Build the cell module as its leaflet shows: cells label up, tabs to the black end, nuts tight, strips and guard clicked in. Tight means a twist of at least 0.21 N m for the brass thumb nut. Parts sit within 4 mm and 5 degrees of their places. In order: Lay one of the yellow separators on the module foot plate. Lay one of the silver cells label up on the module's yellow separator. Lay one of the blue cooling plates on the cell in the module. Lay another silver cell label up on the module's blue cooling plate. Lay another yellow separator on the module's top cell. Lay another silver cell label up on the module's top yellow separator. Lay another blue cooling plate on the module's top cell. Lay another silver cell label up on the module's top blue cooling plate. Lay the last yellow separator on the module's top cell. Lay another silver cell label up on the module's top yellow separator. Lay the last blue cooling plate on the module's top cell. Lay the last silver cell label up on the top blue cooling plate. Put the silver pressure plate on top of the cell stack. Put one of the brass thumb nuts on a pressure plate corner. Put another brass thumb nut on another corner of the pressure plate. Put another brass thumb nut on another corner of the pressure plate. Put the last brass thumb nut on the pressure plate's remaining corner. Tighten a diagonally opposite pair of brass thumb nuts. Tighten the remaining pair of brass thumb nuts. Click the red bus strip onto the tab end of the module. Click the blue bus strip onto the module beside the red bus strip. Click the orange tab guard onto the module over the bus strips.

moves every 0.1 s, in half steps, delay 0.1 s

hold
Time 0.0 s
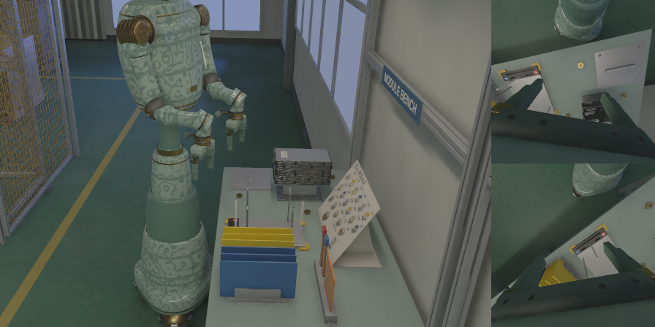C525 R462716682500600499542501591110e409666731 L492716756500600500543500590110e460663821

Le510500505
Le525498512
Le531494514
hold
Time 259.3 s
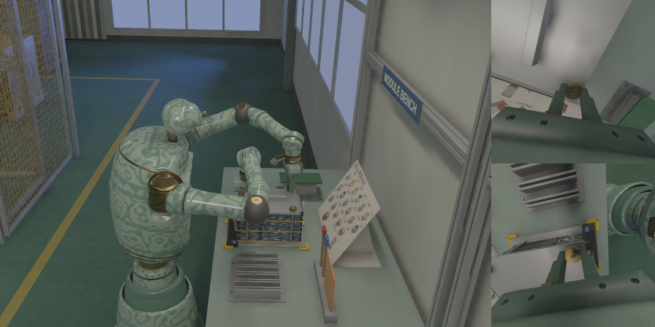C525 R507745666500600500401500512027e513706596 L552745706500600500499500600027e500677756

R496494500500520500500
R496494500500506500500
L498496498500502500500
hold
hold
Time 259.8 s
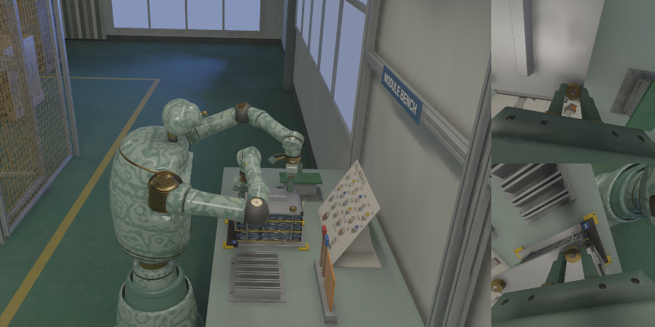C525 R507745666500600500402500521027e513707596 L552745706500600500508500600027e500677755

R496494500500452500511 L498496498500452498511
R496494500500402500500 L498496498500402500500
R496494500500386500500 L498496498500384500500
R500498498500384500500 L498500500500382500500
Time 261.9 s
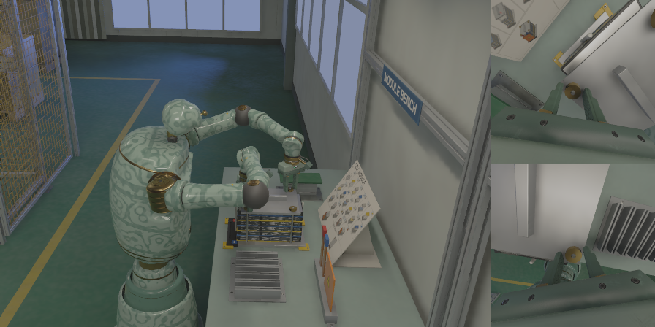C525 R507745666501600500543500410038e512689594 L552745706500600500416500445038e501680756

R498498500500548500462 L498498500500550500462
R498498500500598500500 L498500500500600500500
R498500502500616500500 L498500498500614500500
R498500502500618500500 L498498500500616500500
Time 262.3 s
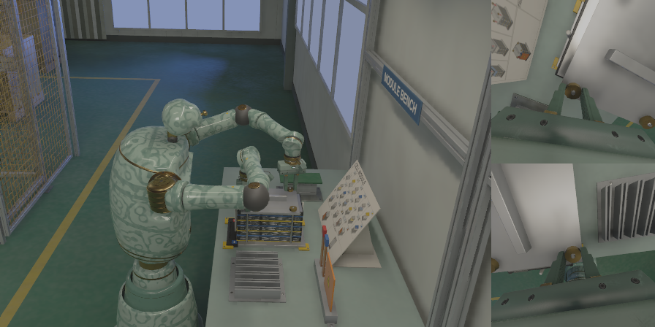C525 R507745666500600500485500401028e512693594 L552745706500600500400500501028e500679756

R498500500500618500500 L498498500500618500500
R498500500500610500500e502536504 L498498500500610500500
R498500500500568500500 L498498500500568500500
R498500500500526500500 L498498500500524500500
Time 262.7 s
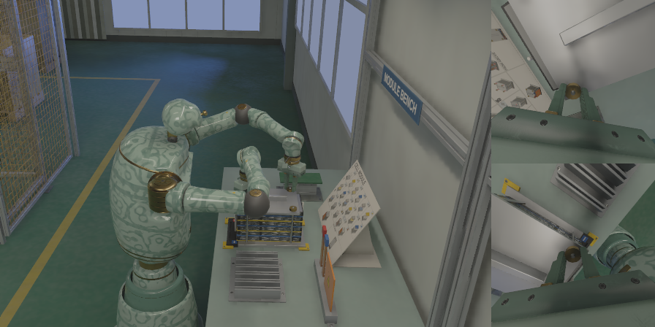C525 R507745666500600500424500435029e513699595 L552745706500600500425500566028e500678756

hold
L498498500500506500500
hold
hold
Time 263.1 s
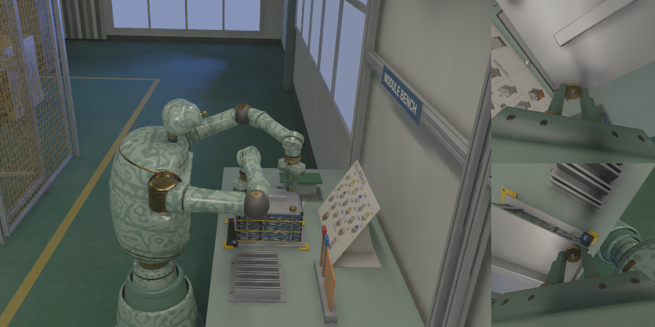C525 R507745666500600500422500437029e513699595 L552745706500600500426500568028e500678756

R498500500500546500500 L498498500500550500500
R498500500500592500500 L498498500500596498500
R498500500500610500500 L498498500500610498500
R498500500500602500500 L498498500502602500500
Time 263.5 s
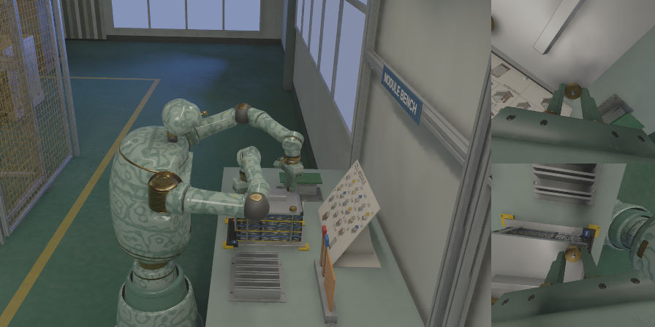C525 R507745666500600500401500487028e513703595 L552745706500600500473500596029e500678756

R498500500498562500500 L498498500502564500500
R498500500498524500500
R498500500500506500500
hold
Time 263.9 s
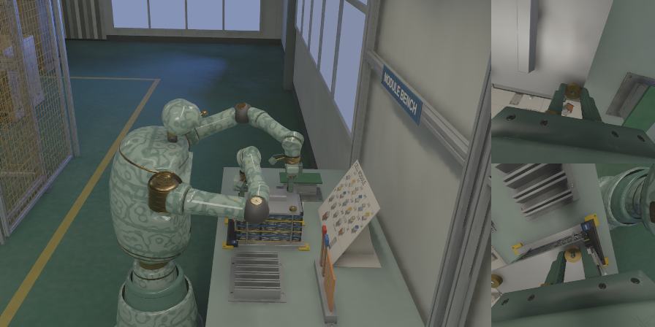C525 R507745666500600500401500514029e513705596 L552745706500600500499500600028e500677756

R498500500500502500515 L498498498500504500516
hold
hold
R498498500
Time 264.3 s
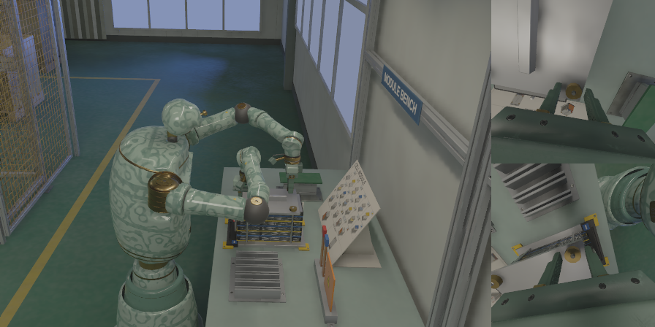C525 R507745666500600499401500515044e513705596 L552745706500600500501500600044e500677755

R500494500 L500496502
R504472498 L498472504500496500500
R515450491500498500500 L498450506500486500500
R546452471500496500500 L499456518500462500500
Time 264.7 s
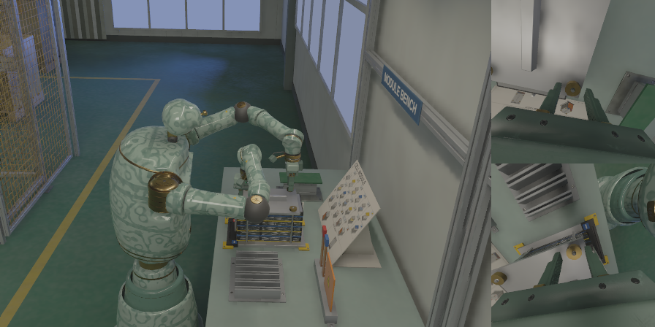C525 R509739665500600500401500514044e513701595 L552740707500600500496500600044e499674756

R579468453500494500500 L498476532500438500500
R596478444500494500500 L500486538498426500500
R600480442500494500500 L500486538498424502500
R598482442500494498500 L498486538500424502500
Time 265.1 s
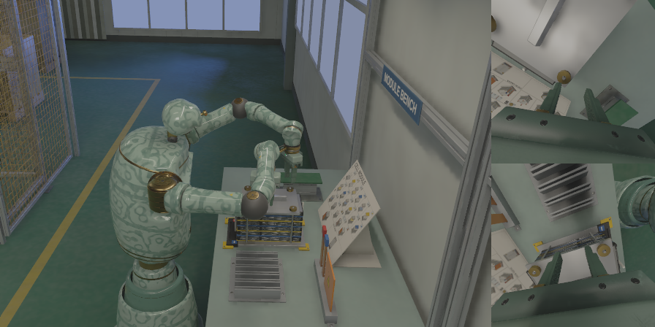C525 R528734654499600500400499510044e510694586 L552735714500600499447500585044e496673761

R598488440500494498500 L498486538500424500500
R598494438500494498500 L495486540500424500500
R600498438500494498500 L493488542500424500500
R598500438498494498500 L487490541500424500500
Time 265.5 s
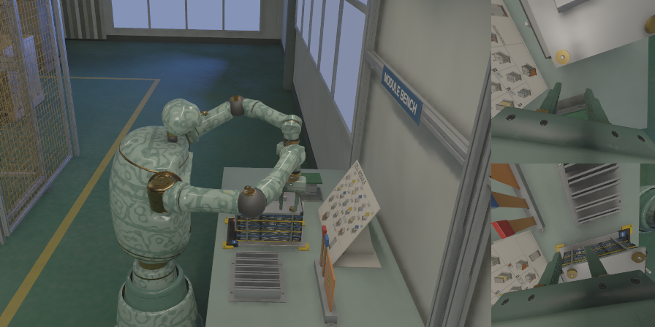C525 R550732641499600500400499505044e509690583 L551733723500600500409500541044e493672767

R598504436498494498500 L481492543500424502500
R596506436500496498500 L475492546500424502500e472492536
R592508440500496498500 L471494548500424500500
R565524458 L469496548500424500500
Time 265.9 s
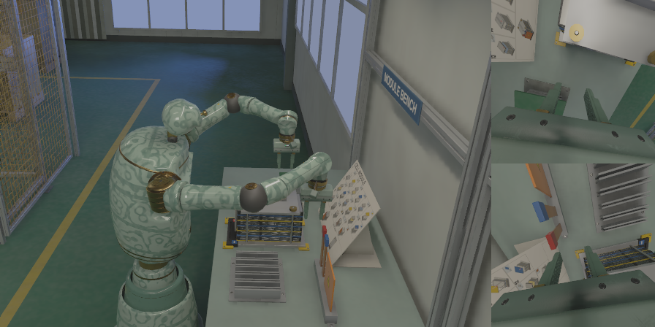C525 R572733627498600501400498501044e511688590 L546731733500600499401500483044e486671775

R533542478498498496500 L469496548500424502500
R515552491 L469496546500424502500
R504550498 L469494546502424500500
R500530502 L467494548502424500500
